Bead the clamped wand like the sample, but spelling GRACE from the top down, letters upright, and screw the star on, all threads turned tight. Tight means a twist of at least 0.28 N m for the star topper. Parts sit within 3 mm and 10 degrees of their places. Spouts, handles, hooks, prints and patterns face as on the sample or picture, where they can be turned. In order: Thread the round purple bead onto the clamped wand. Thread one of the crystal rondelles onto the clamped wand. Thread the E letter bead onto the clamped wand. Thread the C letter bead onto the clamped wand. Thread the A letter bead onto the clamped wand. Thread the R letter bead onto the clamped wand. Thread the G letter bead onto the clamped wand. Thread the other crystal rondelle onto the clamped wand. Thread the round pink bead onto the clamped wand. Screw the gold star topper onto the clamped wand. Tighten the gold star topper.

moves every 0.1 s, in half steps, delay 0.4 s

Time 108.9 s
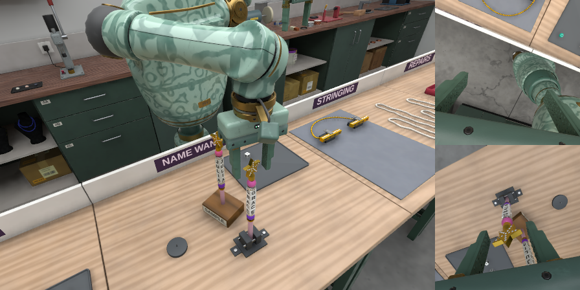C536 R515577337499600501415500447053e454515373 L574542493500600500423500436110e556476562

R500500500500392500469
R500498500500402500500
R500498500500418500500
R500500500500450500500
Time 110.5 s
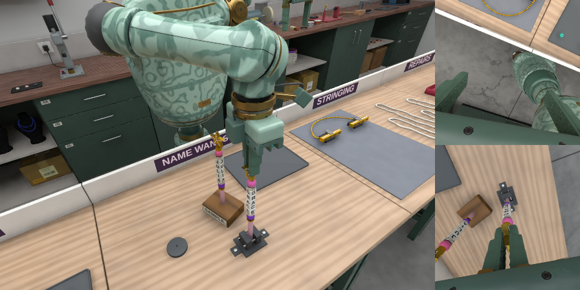C536 R515577337499600501526501403007e454514373 L574542493500600500423500436110e556476562

R498500501500610500500
R498500501500610500500
R498500501500610500500
R498500501500608500500
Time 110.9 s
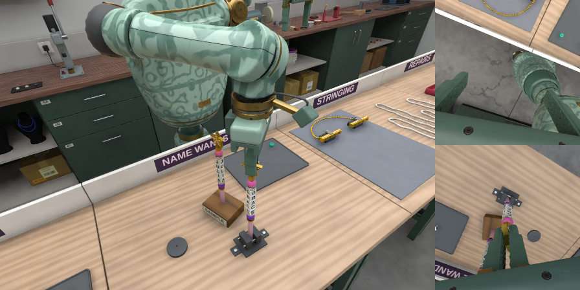C536 R515577337499600501447500415007e454515373 L574542493500600500423500436110e556476562

R498500501500608500500
R498500501500610500500
R498500501500610500500
R498500501500608500500
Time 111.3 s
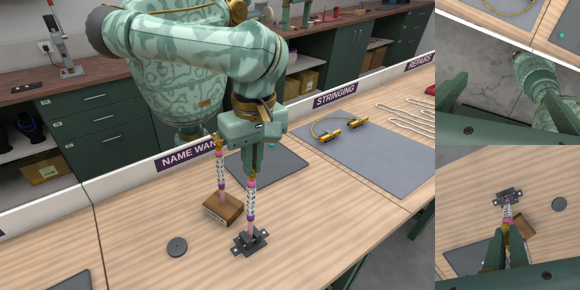C536 R515577337499600501402499481007e454516373 L574542493500600500423500436110e556476562

R498500501500600500500
R498500501500584500540
R498500501500548500540
R500498500500516500530
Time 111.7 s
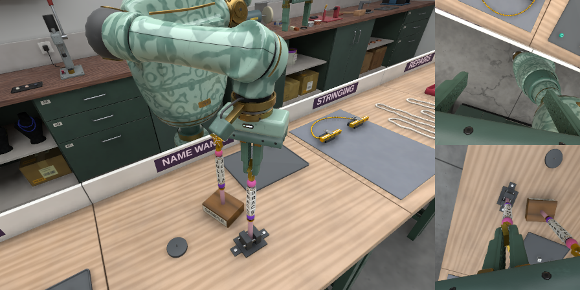C536 R515577337499600501420499560007e454516372 L574542493500600500423500436110e556476562

hold
R501498502500494500500
R499498503500464500500
R498500501500430500500
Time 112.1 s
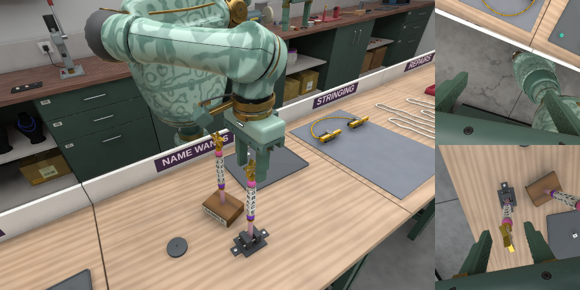C536 R515577336499600501450499587053e453517372 L574542493500600500423500436110e556476562

R500500500500408500500
R500498500500396500500
R500498500500392500500
R498498501500390500500
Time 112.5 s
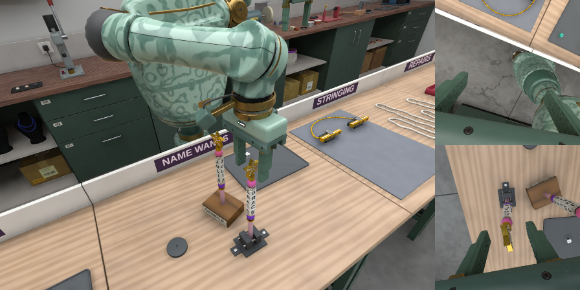C536 R515577337499600501428499570053e454517372 L574542493500600500423500436110e556476562

R498498501499392498500
R500500500499390498500
R500500500500390500500
R500498500500390500500
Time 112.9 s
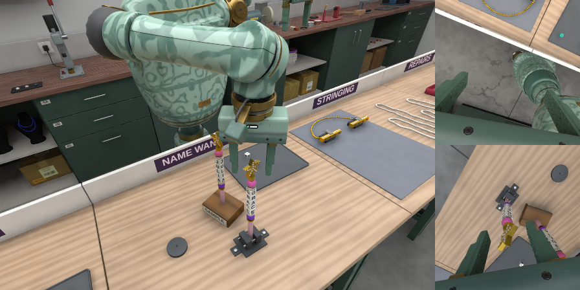C536 R515577337499600501400499496053e454516373 L574542493500600500423500436110e556476562

R500498500500392500500
R498498501500392500500
R498500501500390500500
R500500500500392500470
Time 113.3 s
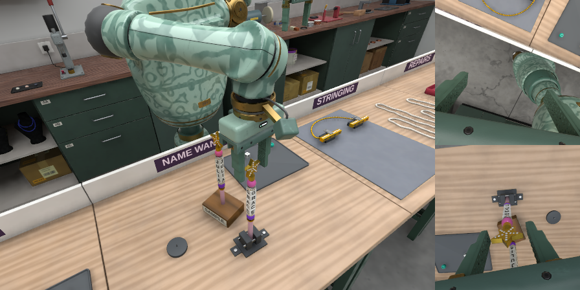C536 R515577337499600501436500423053e454515373 L574542493500600500423500436110e556476562

R501500502500402500500
R501498502500418500500
R498498501500452500500
R498498501500482500500
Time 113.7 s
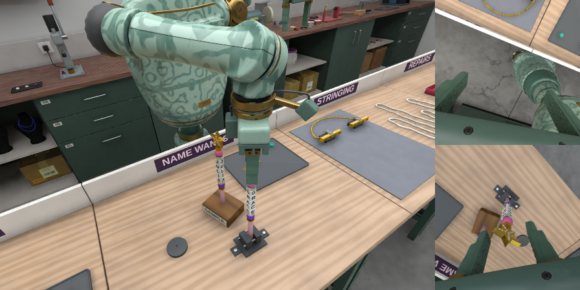C536 R515577337499600501513501401053e454515373 L574542493500600500423500436110e556476562

hold
R500500500
hold
hold
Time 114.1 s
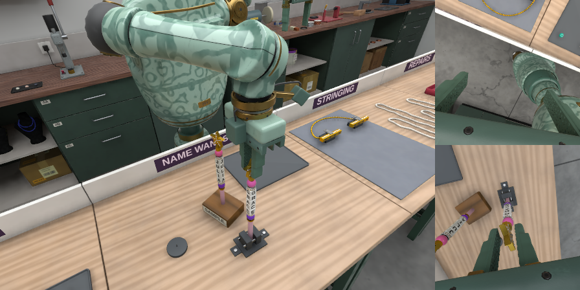C536 R515577337499600501551501414023e454514373 L574542493500600500423500436110e556476562

hold
R498498501500536500485
R500498500500574500500
R500500500500594500500
R500500500500604500497
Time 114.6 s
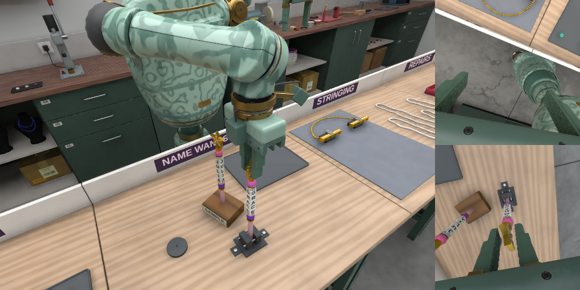C536 R515577337499600501551501414023e454514373 L574542493500600500423500436110e556476562

R500500500500608500500
R500500500500610500500
R500500500500610500500
R500500500500610500500
